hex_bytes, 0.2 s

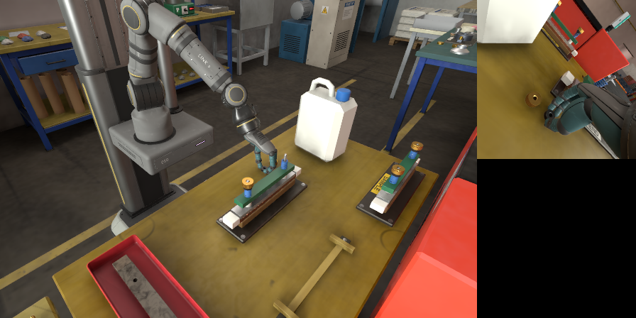R 75 484 619, 0 100 0, 72 0 -69, 12, tips 12 25 104, 20 50 106, 5 49 105. Base. Camera 497, 0 59 81, 100 0 0

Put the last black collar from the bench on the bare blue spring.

7FB808741800800800FE77FF8117FF8017EE802800800800800800800
